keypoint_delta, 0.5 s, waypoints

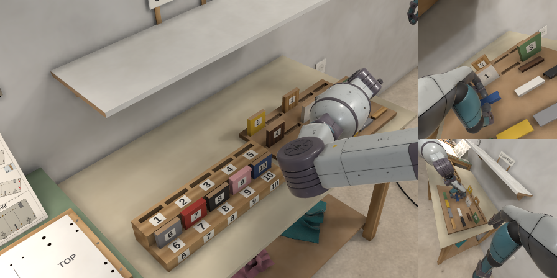R 740 743 1474, -1 100 0, -99 -1 13, 119, tips 21 -14 152, 30 130 154, 6 130 155. L 351 1004 1246, 0 100 0, 67 0 -74, 6, tips 24 -38 133, 27 -74 135, 9 -55 79. Base. Camera 1824, -4 64 77, 100 7 0

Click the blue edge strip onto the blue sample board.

R499500499501499501501499501t500500500i500500500 L355456379494500509501499500t501494498i501506498m500501501
